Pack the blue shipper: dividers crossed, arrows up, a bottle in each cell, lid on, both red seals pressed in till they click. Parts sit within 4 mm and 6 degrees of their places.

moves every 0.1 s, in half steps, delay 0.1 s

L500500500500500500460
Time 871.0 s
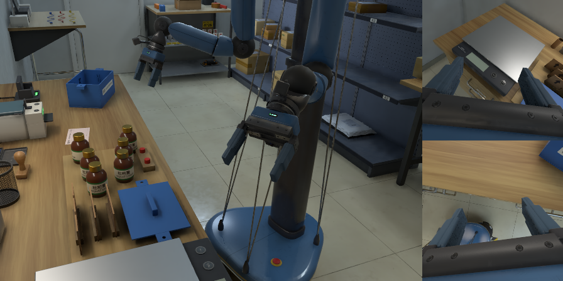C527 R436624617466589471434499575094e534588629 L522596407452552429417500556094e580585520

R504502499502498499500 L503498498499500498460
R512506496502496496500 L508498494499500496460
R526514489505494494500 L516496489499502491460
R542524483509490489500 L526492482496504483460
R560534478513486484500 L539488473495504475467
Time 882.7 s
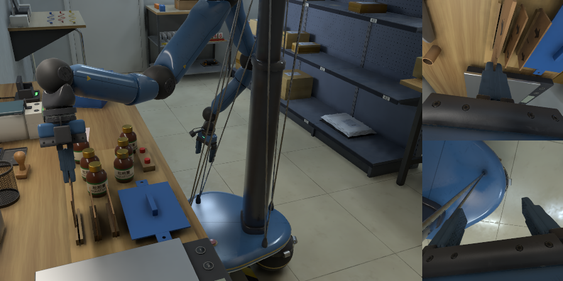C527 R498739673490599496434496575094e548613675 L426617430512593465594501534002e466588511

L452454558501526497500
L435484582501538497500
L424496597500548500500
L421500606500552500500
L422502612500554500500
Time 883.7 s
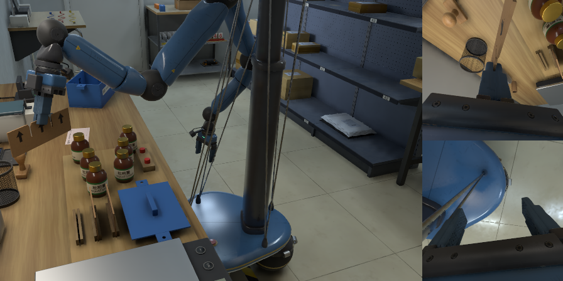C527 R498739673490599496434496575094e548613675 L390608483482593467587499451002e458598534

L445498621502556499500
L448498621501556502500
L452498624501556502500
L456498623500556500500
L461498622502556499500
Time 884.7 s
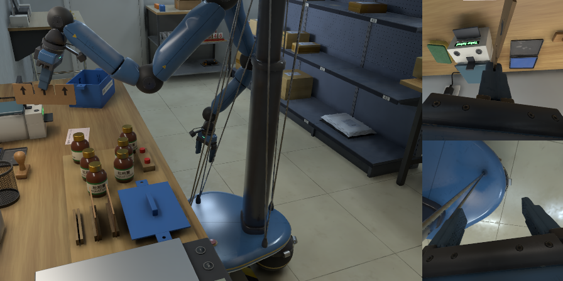C527 R498739673490599496434496575094e548613675 L367607551463593500498499400002e452600558

L485496625502556499500
L488496623500556500500
L494498624501556502500
L500496622503556501500
L504498621500556500500
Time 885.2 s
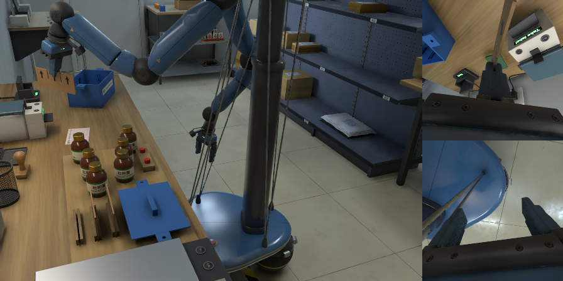C527 R498739673490599496434496575094e548613675 L363606585468593520446500416002e448597569

L508500621500556500500
L512502623500556500500
L517504622500556500500
L521506622502556499500
L526506618502556499500
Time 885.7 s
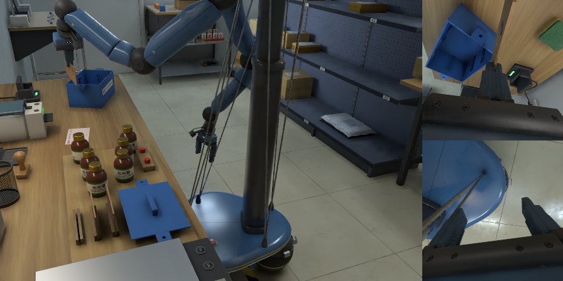C527 R498739673490599496434496575094e548613675 L366607619484593533410500456002e444592582

L527506613501552502500
L526506597501544502500
L522506577500536500500
L518504553500526500500
L511502534500516500500
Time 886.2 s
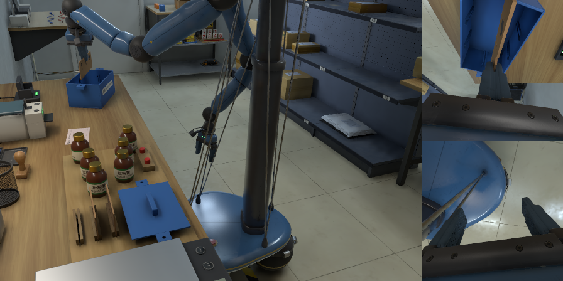C527 R498739673490599496434496575094e548613675 L373609646499593537400500497002e442584595

L505502518502510499500
L504500509
L502500503500502500500
hold
L500498500
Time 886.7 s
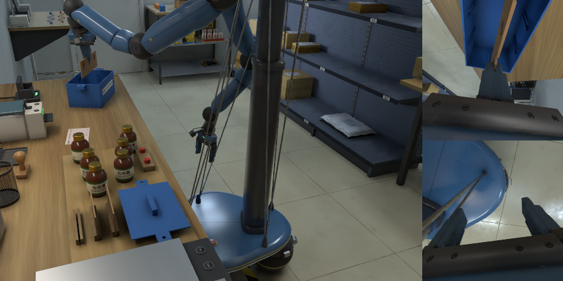C527 R498739673490599496434496575094e548613675 L374609650502593537400500504002e442582597

hold
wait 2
L500510500
L501522502
L501532502
L501534502
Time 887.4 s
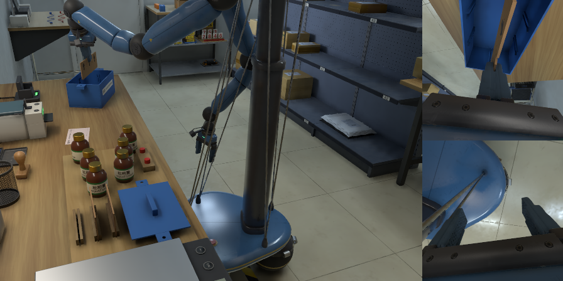C527 R498739673490599496434496575094e548613675 L374612650502593537400500504002e442583597

L500536500
L500536500
L502536499
L500538500
L500542500
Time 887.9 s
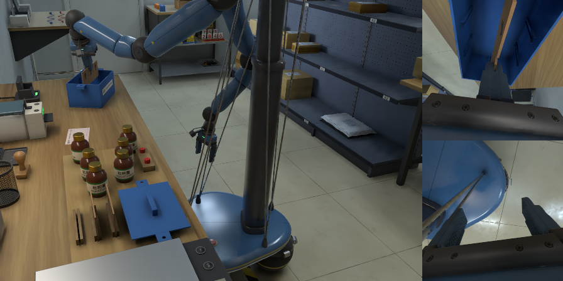C527 R498739673490599496434496575094e548613675 L374622650502593537400500504002e444586597

L502548499
L500552500
L500550500
L500538500
L502528499
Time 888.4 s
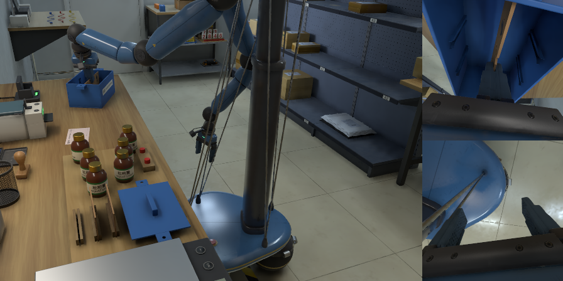C527 R498739673490599496434496575094e548613675 L374635650502593537400500504002e446588596

L502520499
L500514500
hold
hold
L500502500498500501514
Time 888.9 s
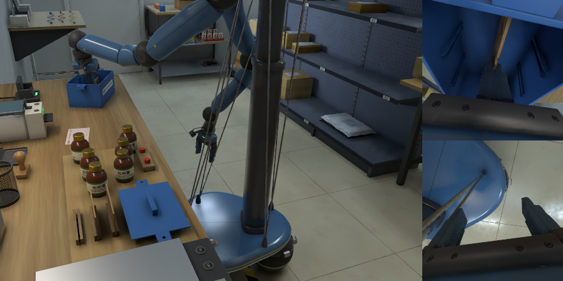C527 R498739673490599496434496575094e548613675 L374640650502593537400500504002e446589596

hold
hold
hold
hold
hold
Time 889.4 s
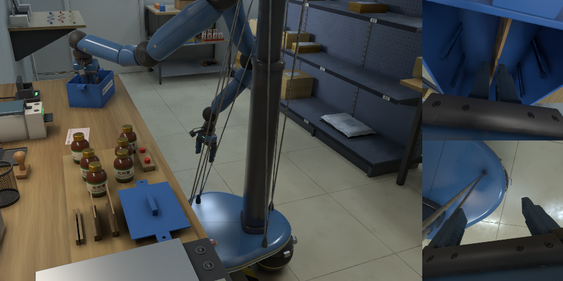C527 R498739673490599496434496575094e548613675 L374640650501593537400500504016e446589596

hold
hold
L500484500
L500464500
L500436500
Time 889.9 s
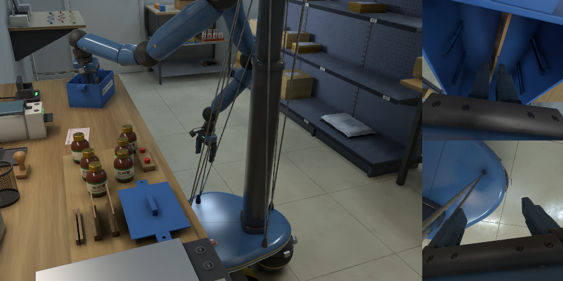C527 R498739673490599496434496575094e548613675 L374638650501593537400500504016e446589596

L501414497500500500506
L499414491493502500500
L496434483486504500500
L493466469471506501500
L491492452458508502500
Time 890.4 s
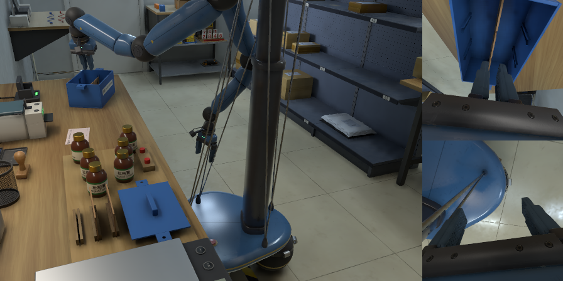C527 R498739673490599496434496575094e548613675 L374619647501596529400499506021e443584598

L489504442447508505500
L487504436444510507500
L488502430444510507500
L489502428444508507500
L488500423442506508500
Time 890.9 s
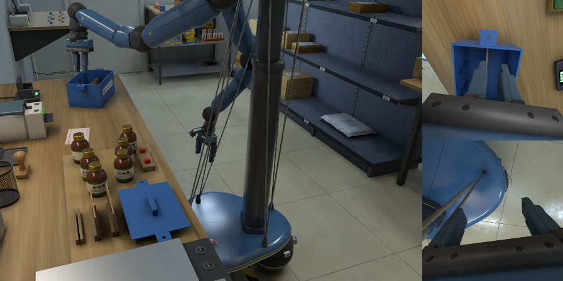C527 R498739673490599496434496575094e548613675 L371619630497598481401500514022e441577604

L488498420442506511500
L491498416442506511500
L493498410442506511500
L498494402444502510500
L502492394445500512500
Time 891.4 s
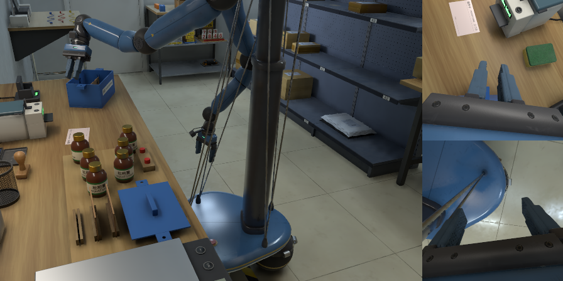C527 R498739673490599496434496575094e548613675 L368618607487574434402500519022e444580606

L507492381445496512500
L514492369446490510500
L522492363456486506500
L532492363466482504500
L538494366477476502500
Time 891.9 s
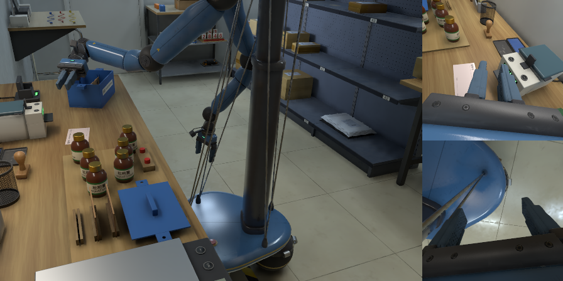C527 R498739673490599496434496575094e548613675 L372616573490536407401500511022e450593596

L542496368486472500500
L546496370490472500500
L549496374493472500500
L550498375497472499500
L550500375502470499500
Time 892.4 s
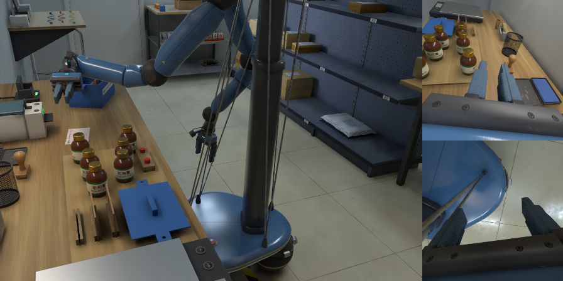C527 R498739673490599496434496575094e548613675 L384615537514525404401499485022e454602579

L552502376504470502500
L555504379507472503500
L556504381509472503500
L556504381513470505500
L557506382516470509500
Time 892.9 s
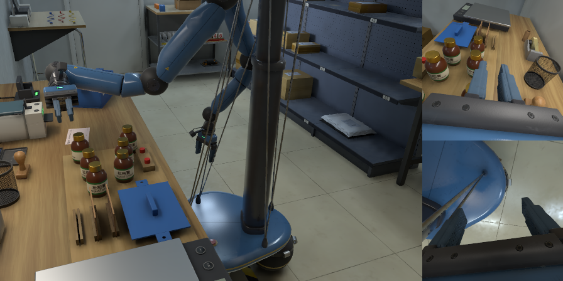C527 R498739673490599496434496575094e548613675 L400616503540532414409500458022e456604563

L558506384518472512500
L562508386521478512500
L563508388522484514500
L566508388524490517500
L568506392525496519500
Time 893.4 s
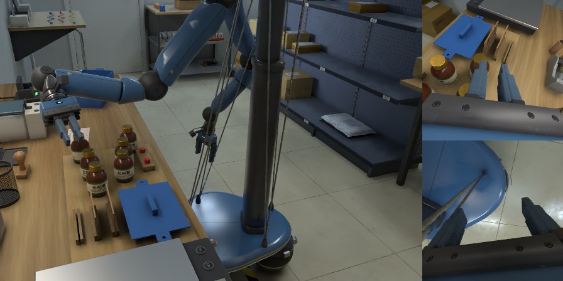C527 R498739673490599496434496575094e548613675 L417618471552552432420500439022e457602545

L571506395526504521500
L572506397528512522500
L575506401530520523500
L574506410531528520500
L563502427529528517500
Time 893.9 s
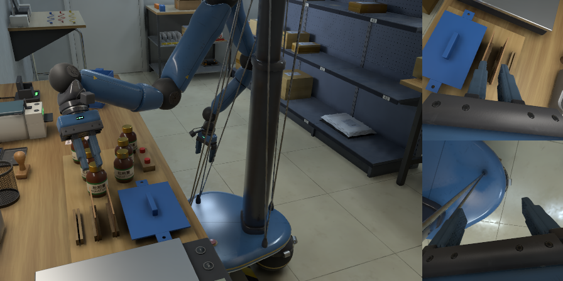C527 R498739673490599496434496575094e548613675 L437620443533578446415500448022e469602528

L549500444524524513500
L532500466516518509500
L519500482509512503500
L507500493
L502500499
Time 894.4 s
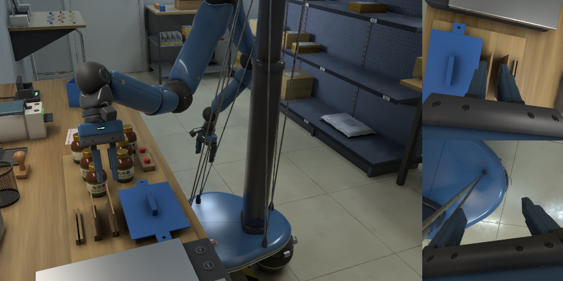C527 R498739673490599496434496575094e548613675 L447620431517588456407500464022e478601518

hold
hold
L502512499
L501528497
L502546496
L503558493
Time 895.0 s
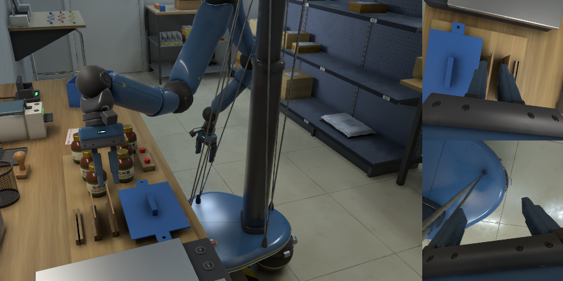C527 R498739673490599496434496575094e548613675 L447623431517588456407500463022e478601518

L503558493
L503548493
L502534496
L502522499
L502510499
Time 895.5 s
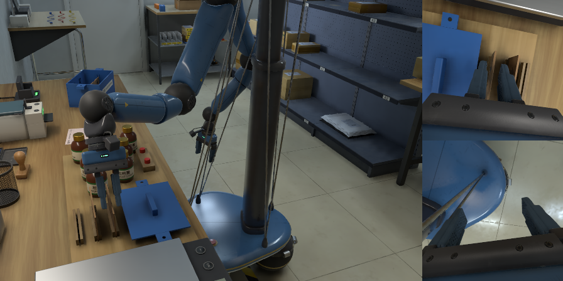C527 R498739673490599496434496575094e548613675 L448637429517588456407500464022e480603520

hold
hold
L500498500501500502478
hold
hold
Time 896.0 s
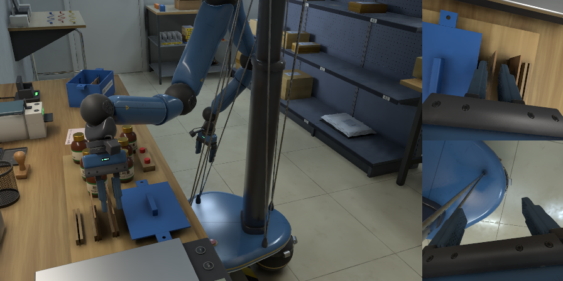C527 R498739673490599496434496575094e548613675 L448638429517588456407500463022e481604520

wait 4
L500500500
hold
hold
L500486500
L500468500
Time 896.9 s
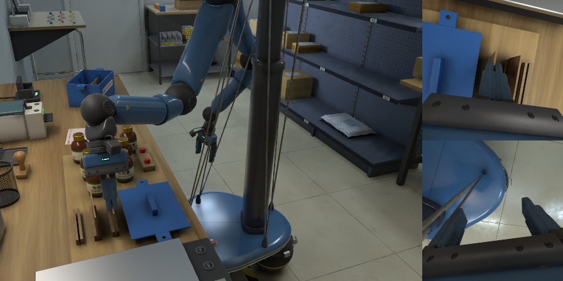C527 R498739673490599496434496575094e548613675 L448638429517588456407499464002e481604520

L500438500
L498414501
L495396506500504500500
L486392515501510497500
L467418530501518497500
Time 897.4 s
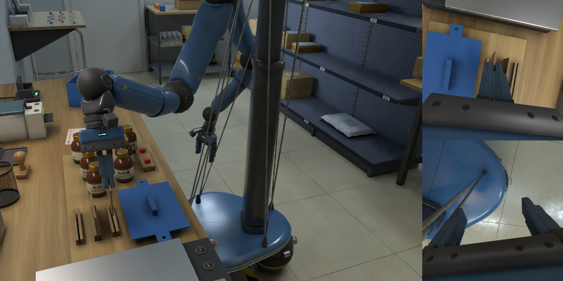C527 R498739673490599496434496575094e548613675 L447620430516588456406499465002e478600517

L447450547500528500500
L426480569500540500500
L413496585500548500500
L409502597502550499500
L411502603503550501500
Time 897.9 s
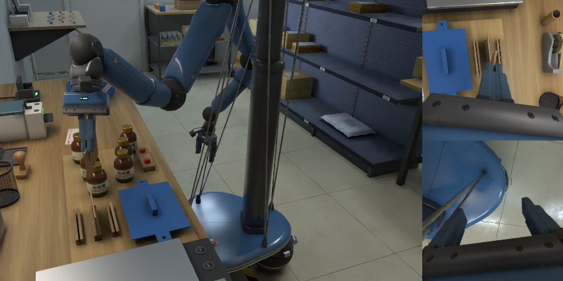C527 R498739673490599496434496575094e548613675 L431607445502588453400500495002e473601522

L416502607501550502500
L420502609501548502500
L423500614500544500500
L426500617500544500500
L431500618500542500500
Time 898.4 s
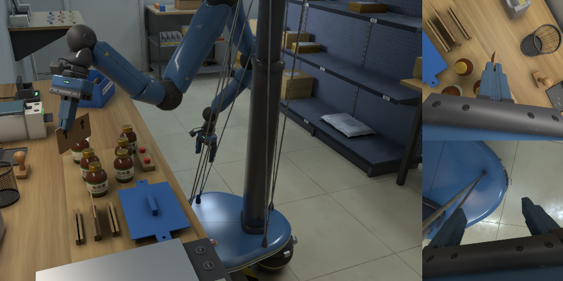C527 R498739673490599496434496575094e548613675 L408608474482588457408500540002e469606536

L435500621503540501500
L441500622503538501500
L442498623500538500500
L446498625500536500500
L449498626501534502500
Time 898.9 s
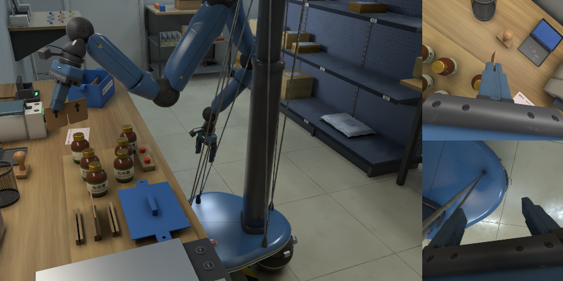C527 R498739673490599496434496575094e548613675 L391608508467588467430500571002e466608549

L453498628503534501500
L457496630502532499500
L461494629500530500500
L464496630501528502500
L467496630503528501500
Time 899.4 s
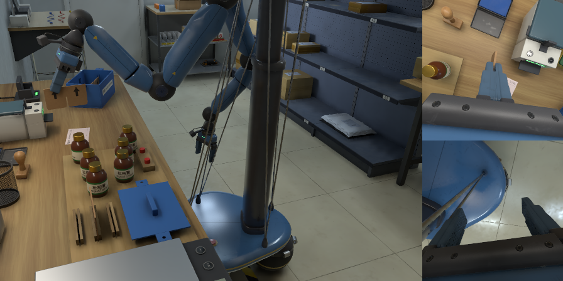C527 R498739673490599496434496575094e548613675 L378607543459588478455501589002e461608562

L469496631502526499500
L473494633500524500500
L478496632500522500500
L480496633501520502500
L483498633501520502500
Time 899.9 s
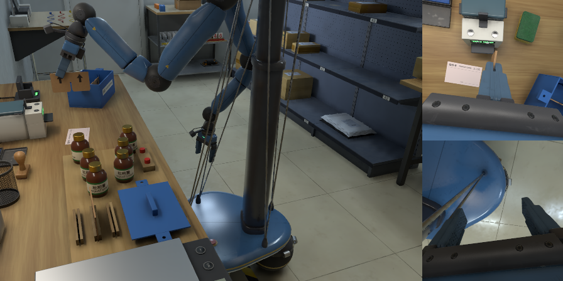C527 R498739673490599496434496575094e548613675 L370606580455589489477500597002e457604576

L486500631500518500500
L489502632502516499500
L493502634503514501500
L494504635501514502500
L498506633500512500500
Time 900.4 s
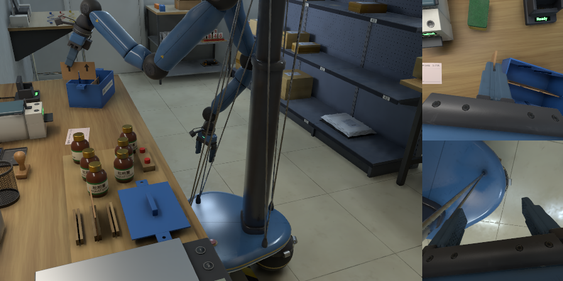C527 R498739673490599496434496575094e548613675 L366606617454589497493500600002e454598592

L500508629500512500500
L503508620501510502500
L504508604503506501500
L503506574502504499500
L501504548
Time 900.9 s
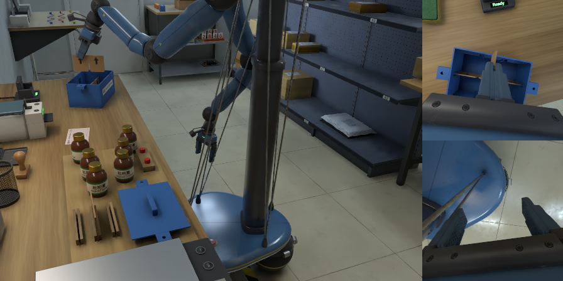C527 R498739673490599496434496575094e548613675 L366608651454589501502500600002e453588608

L501502526501502502500
L501502512
L501500504
hold
hold
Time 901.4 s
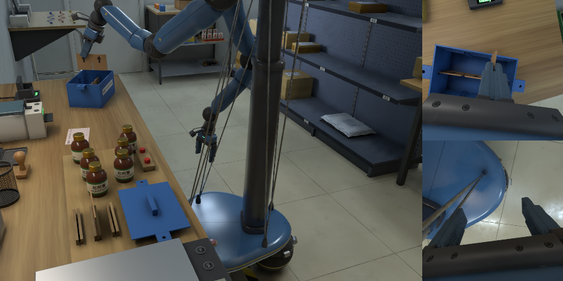C527 R498739673490599496434496575094e548613675 L366609658453588502504500600002e453585612

hold
L500512500
L499526498
L499536498
L500540500
L502542499
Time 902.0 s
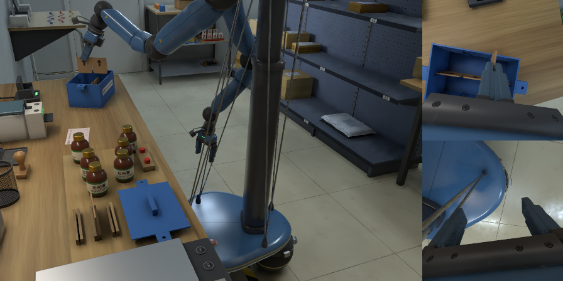C527 R498739673490599496434496575094e548613675 L366614658453588502504500600002e453587611

L502542499
L500544500
L500548500
L500554500
L500556500
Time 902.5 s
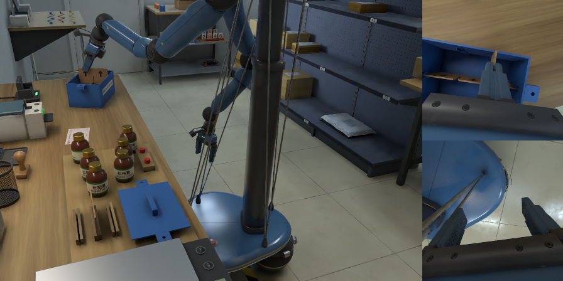C527 R498739673490599496434496575094e548613675 L366627658454589502504500600002e455590609

L500550500
L501540502
L500526500
L502516499
hold
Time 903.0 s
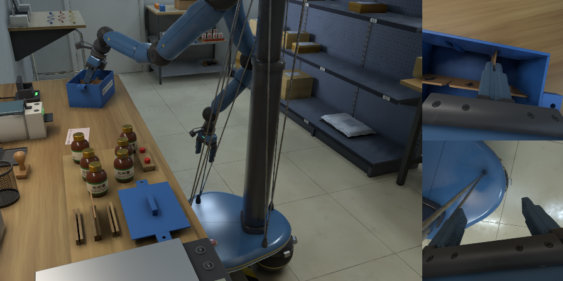C527 R498739673490599496434496575094e548613675 L366639658453588502504500600002e457591609

hold
L500502500
hold
L500502500499500498514
hold
L500504500500500500500
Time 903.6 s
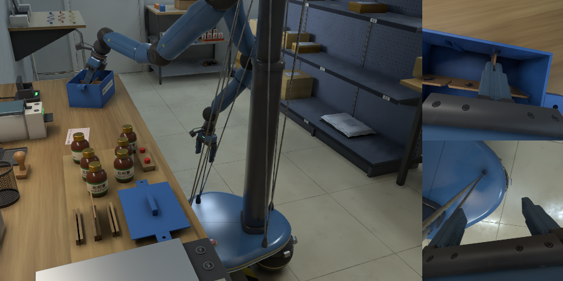C527 R498739673490599496434496575094e548613675 L366639658454589502504500600002e456591609

hold
L500498500
hold
hold
hold
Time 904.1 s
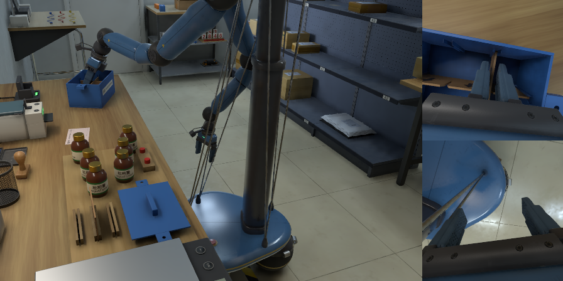C527 R498739673490599496434496575094e548613675 L366640658454589502504500600016e457591609

L500484500
L500464500
L500434500
L501412497500500500506
L504414488499498503500
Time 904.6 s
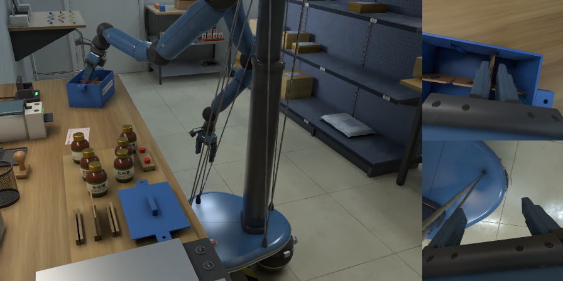C527 R498739673490599496434496575094e548613675 L366632658454589502504500600016e456591609

L507430471499492506500
L514456439500486510500
L520478410499478516500
L527490384498472521500
L532488371498468521500
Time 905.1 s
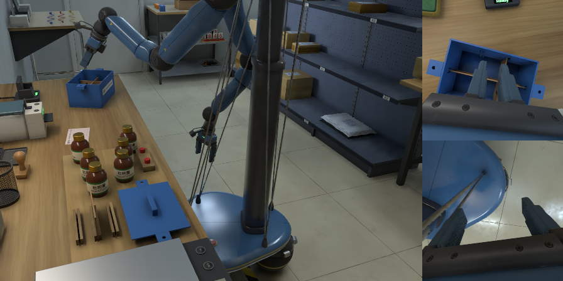C527 R498739673490599496434496575094e548613675 L369616646447585497494500600022e460597604

L536490363495466518500
L537490360494466516500
L537492360493466515500
L535492361495466513500
L537494360495466511500
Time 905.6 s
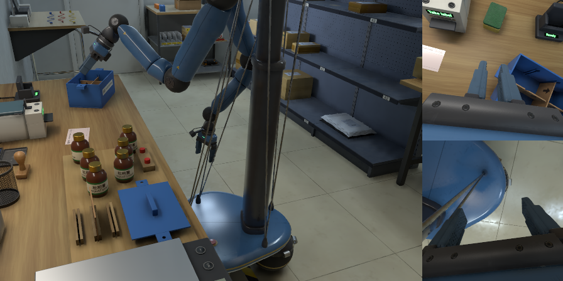C527 R498739673490599496434496575094e548613675 L379613610437574476465500594022e474612589

L539494361493466507500
L539494361495466506500
L541496362496466505500
L542498361495464503500
L541498362496464501500
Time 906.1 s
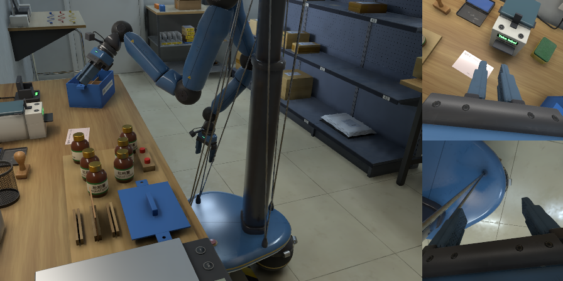C527 R498739673490599496434496575094e548613675 L390611572442568455438499578022e484618577

L541500362497466499500
L543500363498466501500
L543502363498466501500
L544504364499466498500
L544504364499466498500
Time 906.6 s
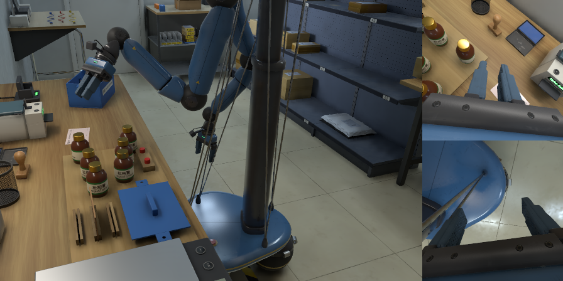C527 R498739673490599496434496575094e548613675 L401611535459567438416499555022e489620568

L543506363502466499500
L543508365503466498500
L544508367503466498500
L544510367506466498500
L542510368508466497500
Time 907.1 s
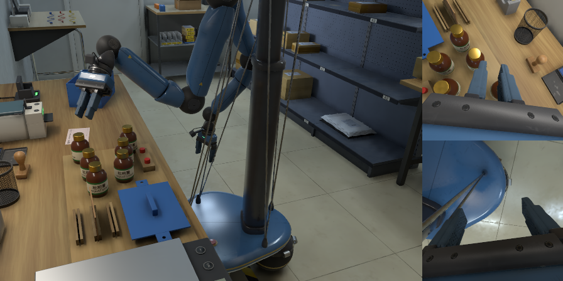C527 R498739673490599496434496575094e548613675 L414612499481570431403500526022e486619559

L544512367509466499500
L544514367512466499500
L543514370514468500500
L542514371516468501500
L543514373518466502500
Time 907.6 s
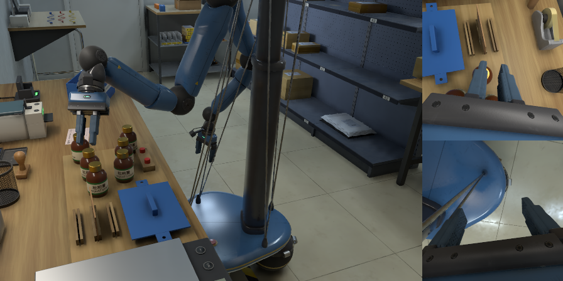C527 R498739673490599496434496575094e548613675 L426616463503577436400500495022e478613542

L541514377519468504500
L536514390518472505500
L530512411515478504500
L520508437511484505500
L513504462507490503500
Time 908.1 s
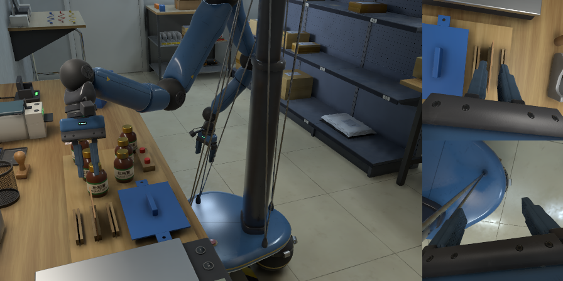C527 R498739672490599496434496575094e548613675 L436620433516587453405501468022e473599519

L506502484
hold
hold
hold
L501512497
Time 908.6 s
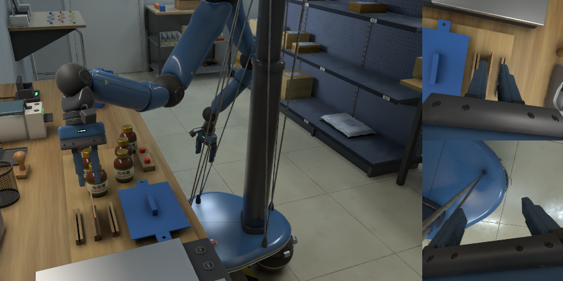C527 R498739673490599496434496575094e548613675 L438620428517588457407500464022e472595514

L502528496
L503546493
L503558493
L503558493
L503548493
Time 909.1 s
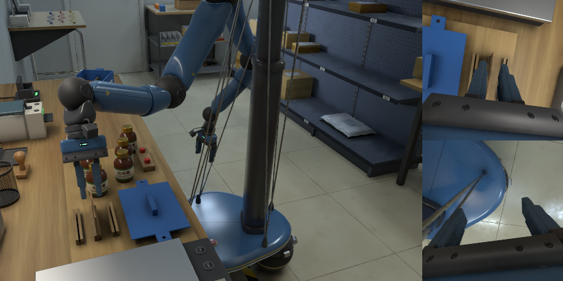C527 R498739673490599496434496575094e548613675 L438630427517588457407501464022e473596515

L502534496
L502522499
L500510500
L500502500
hold
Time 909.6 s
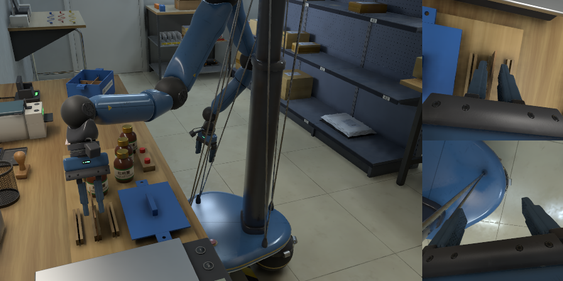C527 R498739673490599496434496575094e548613675 L439638426517588456407501464022e474597516

L500500500498500501478
hold
hold
hold
hold
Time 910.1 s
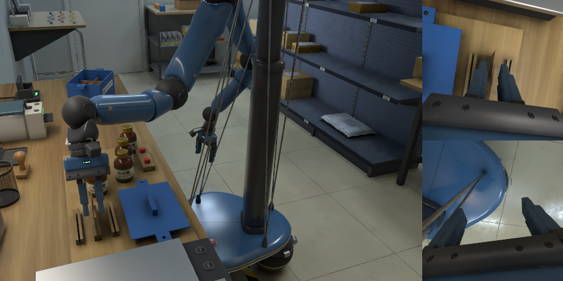C527 R498739673490599496434496575094e548613675 L439639426517588456407500464015e475598516

hold
hold
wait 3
L500484500
L500464500
L500434500
